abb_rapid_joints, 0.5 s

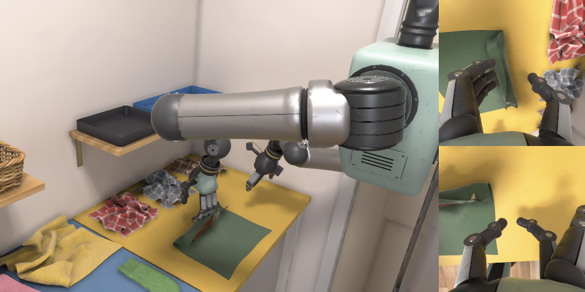R joints 2 21 -40 120 78 -91 57, 452 -191 903, 39 0 -92, -1 -100 0, 16, tips 0 -18 145, 23 103 129, 0 16 146, -23 103 129. L joints 79 17 -105 94 -72 -28 -23, 527 58 905, 26 6 -96, 95 -18 25, 56, tips 0 38 145, 23 -36 147, 0 -36 147, -23 -36 147. Torso joints 856. Base. Camera -24 854 1549, 47 -79 -41, -84 -54 8
T_ROB_R: MoveAbsJ [1.6,21.3,-40.1,120.0,78.2,-91.4,56.7], vmax, fine, tool0;
T_ROB_R: g_MoveTo 16.1;
T_ROB_R: Set_thumb [0.0,-17.6,144.9];
T_ROB_R: Set_index [23.0,102.6,129.2];
T_ROB_R: Set_middle [0.0,16.2,146.5];
T_ROB_R: Set_ring [-23.0,102.5,129.0];
T_ROB_L: MoveAbsJ [78.6,16.7,-104.8,93.8,-72.3,-27.9,-23.4], vmax, fine, tool0;
T_ROB_L: g_MoveTo 56.0;
T_ROB_L: Set_thumb [0.0,38.0,145.1];
T_ROB_L: Set_index [23.0,-35.8,146.7];
T_ROB_L: Set_middle [0.0,-35.7,146.8];
T_ROB_L: Set_ring [-23.0,-35.5,146.7];
Set_torso [856.3];
Set_base [0.0,0.0,0.0];

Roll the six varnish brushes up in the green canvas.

T_ROB_R: MoveAbsJ [-0.3,21.5,-35.5,120.6,70.7,-94.0,60.2], vmax, fine, tool0;
T_ROB_R: g_MoveTo 16.2;
T_ROB_R: Set_thumb [0.0,-18.2,145.0];
T_ROB_R: Set_index [23.0,103.1,129.2];
T_ROB_R: Set_middle [0.0,16.1,146.5];
T_ROB_R: Set_ring [-23.0,102.6,128.9];
T_ROB_L: MoveAbsJ [76.1,12.2,-100.4,79.6,-71.4,-19.5,-19.1], vmax, fine, tool0;
T_ROB_L: g_MoveTo 55.8;
T_ROB_L: Set_thumb [0.0,38.2,145.1];
T_ROB_L: Set_index [23.0,-35.9,146.8];
T_ROB_L: Set_middle [0.0,-36.0,146.8];
T_ROB_L: Set_ring [-23.0,-35.9,146.8];
Set_base [0.1,0.1,0.0];
